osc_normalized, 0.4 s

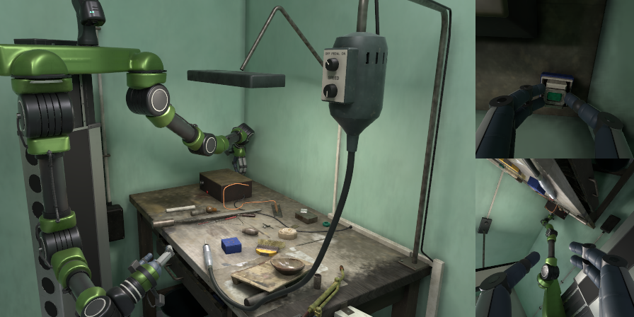R 378 -153 117, -27 96 1, -77 -21 -60, 45, tips 0 -31 145, 12 30 147, -12 31 147. L 139 899 47, 3 -3 -100, -80 60 -4, 27, tips 0 22 145, 12 -22 146, -12 -21 146. Base. Camera 984 -968 645, -40 88 -25, 91 42 1

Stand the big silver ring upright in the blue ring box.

[0.000, 0.000, 0.000, 0.000, 0.000, 0.000, 0.28, 0.000, 0.000, 0.000, 0.000, 0.000, 0.000, 0.000, 0.000, 0.000, 0.027, -0.031, 0.010, 0.000, 0.000, 0.000, 0.81, 0.000, 0.000, 0.000, 0.000, 0.000, 0.000, 0.000, 0.000, 0.000, 0.000, 0.000, 0.000]
